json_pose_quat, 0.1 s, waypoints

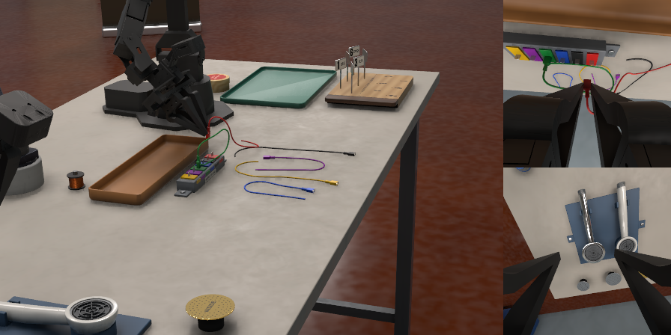R 395 -469 199, -1 1 -100, 1 100 1, 66. L 270 207 77, 70 9 -71, -14 99 -1, 8. Camera 1020 -1024 542, -44 83 -35, 89 46 -3
{"right": {"position": [0.395, -0.469, 0.199], "rotation": [0.007, -0.005, -1.000, -0.005], "gripper": 0.066}, "left": {"position": [0.270, 0.207, 0.077], "rotation": [0.382, -0.069, 0.921, 0.022], "gripper": 0.008}}

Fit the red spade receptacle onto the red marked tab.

{"right": {"rotation": [0.008, -0.006, -1.000, -0.005]}, "left": {"position": [0.273, 0.209, 0.067], "rotation": [0.392, -0.061, 0.918, 0.025], "gripper": 0.000}}
